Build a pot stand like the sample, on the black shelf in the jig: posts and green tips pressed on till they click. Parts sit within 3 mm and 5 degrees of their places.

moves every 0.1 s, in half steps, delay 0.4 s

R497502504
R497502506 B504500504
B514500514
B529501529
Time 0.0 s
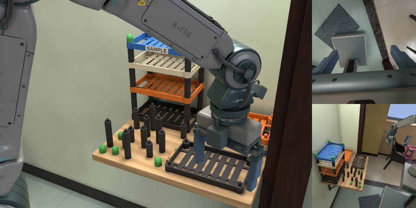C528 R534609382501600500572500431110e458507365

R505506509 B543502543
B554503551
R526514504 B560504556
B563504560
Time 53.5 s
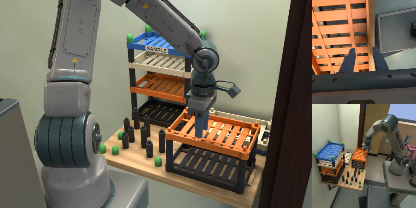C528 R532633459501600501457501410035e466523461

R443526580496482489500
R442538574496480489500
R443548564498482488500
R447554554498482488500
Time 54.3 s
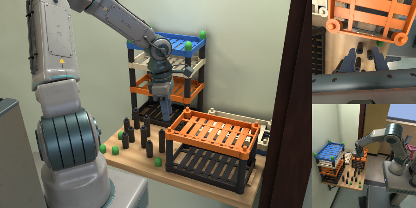C528 R508639490514599497481500402035e441529467

R503518505
R505508505500498500500
R504502503
hold
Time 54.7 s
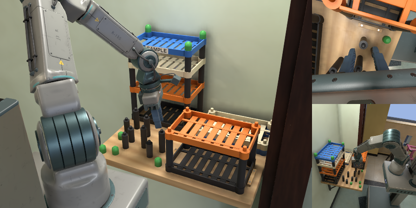C528 R502649494518598497487500401035e436535472

R504504503
R505516505
R508532503
R510550504500500500500
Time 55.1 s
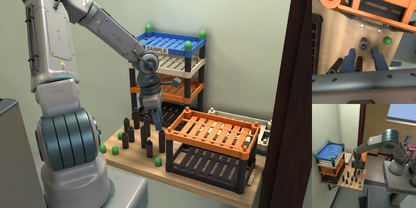C528 R502650494518598498488500401035e437536473

R510558502e520494499
R510552504e519492497
R508538503e516484488
R506522503e509476481
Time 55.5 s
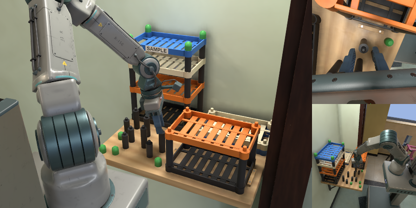C528 R503656494517598498487500401035e440539476

R503510505e504468476
R503504505e500464474
hold
hold
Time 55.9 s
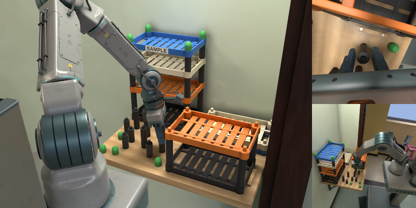C528 R505665493518598497488500401035e443544480

R501502504500500500465
hold
hold
hold
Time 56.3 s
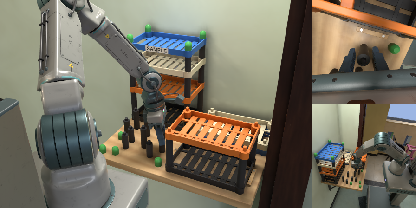C528 R505665493518598498488500401035e444544480

R501500504
R501486504
R501468504
R501442504
R503422505
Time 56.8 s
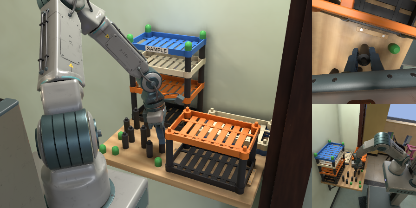C528 R505665493518598498488500401022e444544480

R506404503
R512396500e463424413
R527396494e475428413
R544402489e493432418
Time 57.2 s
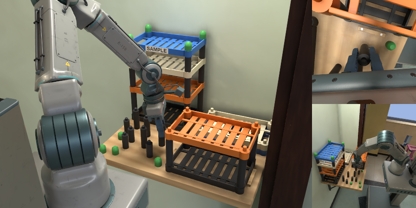C528 R505653494518598498488500401022e440537475

R564414480e512438427
R581428474500500500500e526446439
R594446470
R602462470
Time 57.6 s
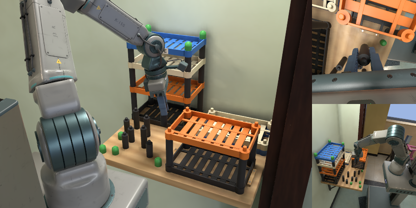C528 R508634492517598498488500401022e437530467

R608476471
R610484473
R612490473
R612494473e563492486
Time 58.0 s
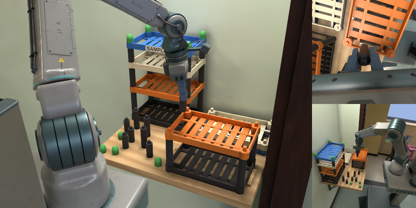C528 R525619486517599498488500401022e445524462

R613500476
R611506479
R604510480
R594512485
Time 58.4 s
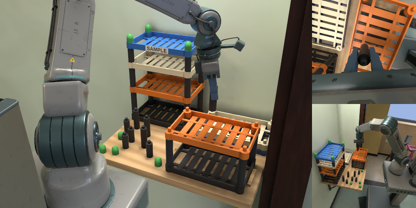C528 R548616479517599498487500401022e461525465

R568516491
R545516497
R522510501
hold
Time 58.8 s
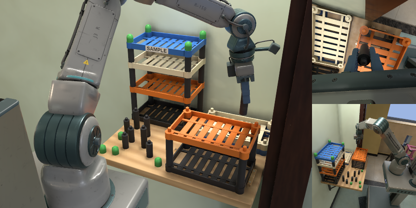C528 R570618474517599498488500401022e479532468

hold
hold
R504502501
R504504501
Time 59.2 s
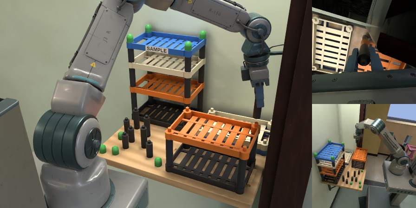C528 R578620473517598498488500401022e488536469

R506510501
R506518499502500498500
R506524501
R504524501
R504524503e488482486
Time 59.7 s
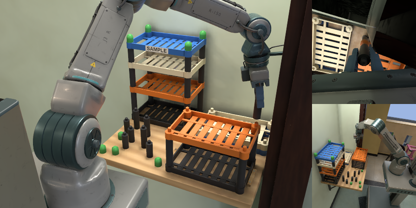C528 R578620473517598498488500401022e488536469

R504524503e490482486
R504526503e493478483
R504524503
R504526503
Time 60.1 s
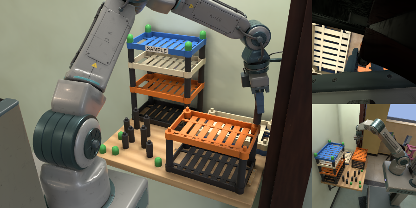C528 R578625472518598499488501401022e489537469

R504532503
hold
R504530503
R504514503
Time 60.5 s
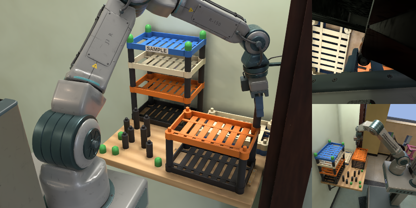C528 R578628472518598499488501401022e490540471

R504500503
R504496503
hold
hold
hold
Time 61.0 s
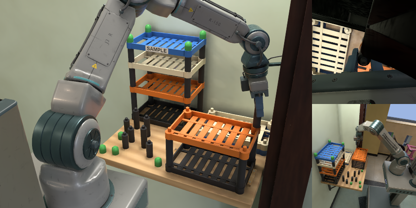C528 R578628472518598499488501401022e490539470

R501504504
R501506504500500502513
hold
R504504503
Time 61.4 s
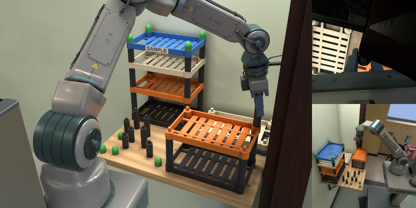C528 R578627472519598499488501401022e489539470

hold
R504500503
R499486504
R497470504
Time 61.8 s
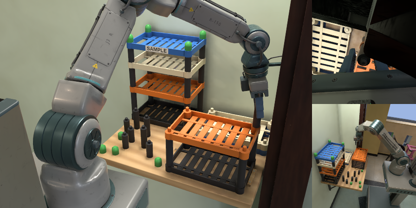C528 R578628472518598499488501401035e490539470

R493458503
R491456505
R475466514
R457482526498498500500
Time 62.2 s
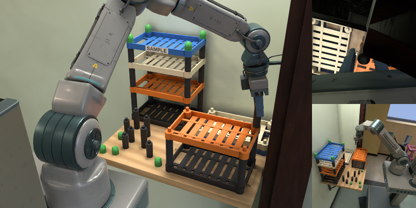C528 R578626473518598499488501401035e489539470

R433496538500490502500e429448473
R415506549499484504500
R406512554499478506500
R404518556499476508500
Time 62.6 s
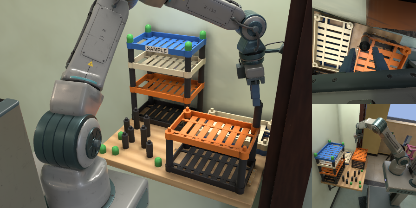C528 R573618474518598499488501401035e485534468

R406524556499474508500
R406528558499474506500
R406530558499474506500e439464464
R408534556499476508500
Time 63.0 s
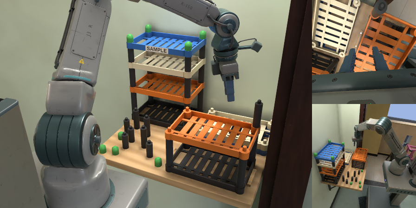C528 R554619484515599501501501400035e472530467

R410538556497476508500
R410540556497474506500
R410544556497474506500
R412546557497474506500
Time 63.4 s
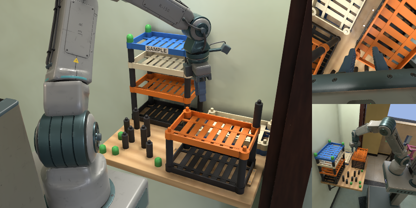C528 R533625495509600503520501402035e462527466

R416550555497474506500e456488485
R418552554499476506500e457492489
R425554551499482504500e461494490
R436552544497486504500
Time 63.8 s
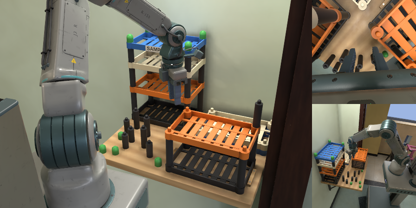C528 R513634506504600501537500407035e455529468

R456544533
R474534522
R490520511
hold
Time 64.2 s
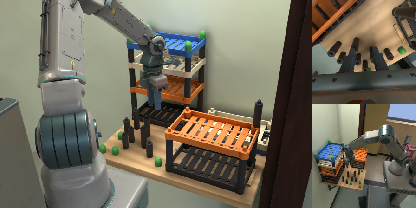C528 R496644516501600500552500414035e448534474

hold
hold
R501502504500498500500
hold
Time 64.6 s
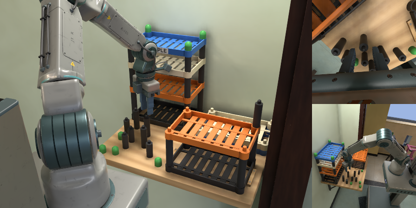C528 R491650519500600500553500415035e446539477

R501510504
R501524504
R501542504
R502558502
R502560502
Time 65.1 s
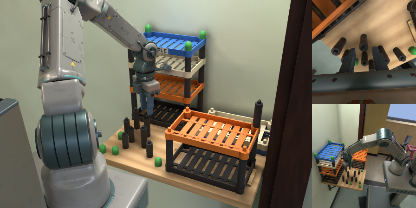C528 R491650519500600500554500416035e446539477

R501548504
R501532506
R501518504
hold
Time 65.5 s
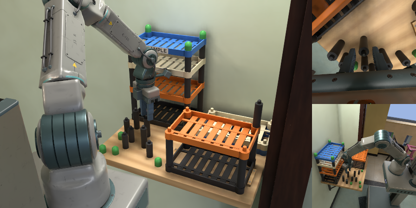C528 R491658519500600500554500416035e448543480

hold
R503502505500500500465
hold
hold
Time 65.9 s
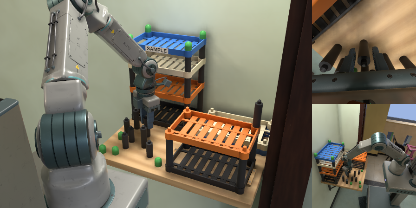C528 R491665519500600500554500416035e449546483

hold
R501500504
R501490504
R502474502
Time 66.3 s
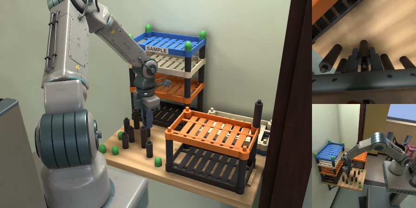C528 R491665519500600500554500416022e449546483

R506452501500496500500e480436448
R515436496500492500500e483426441
R530424491500488500500e495418432
R543418483500484500500e506414426
R555420474500480500500e512418423
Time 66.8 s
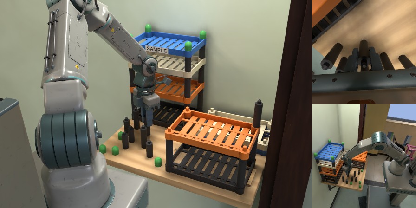C528 R491662519500600500554500416022e449545482

R561424471500480500500
R568432468500482500500
R572436467500480500500
R574440465498480500500
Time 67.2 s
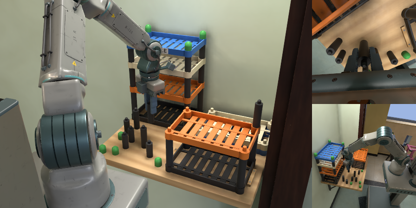C528 R497644515500600501563500422022e451533472

R574444465498482498500
R566454470498486498500
R557466475500490500500
R541484484
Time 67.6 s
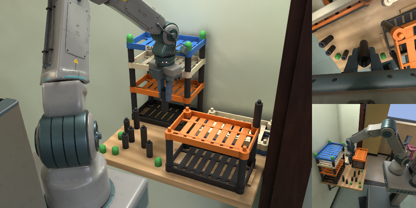C528 R510631509499600501572501431022e457527467

R528496490
R512502498
hold
hold
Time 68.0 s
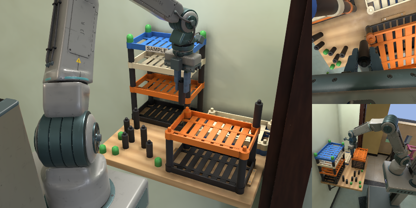C528 R523621501500600500579500439022e464523461

hold
hold
hold
hold
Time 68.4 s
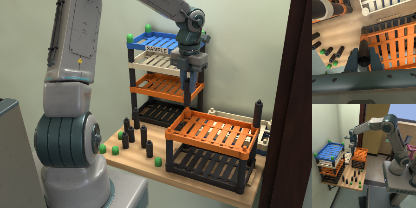C528 R526620500500600500579500439022e466523461

hold
R503510505498500498500
R503518505
R501524504e482480473
R502524502498500500500e484478473
R502524502e488476472
R503524505e491476470
R503526505e491476470
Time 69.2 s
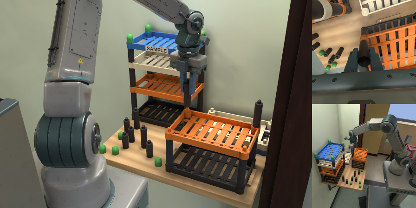C528 R526623500500600500580499439022e466524462

R504524503e491476470
R504526503
R503532505
hold
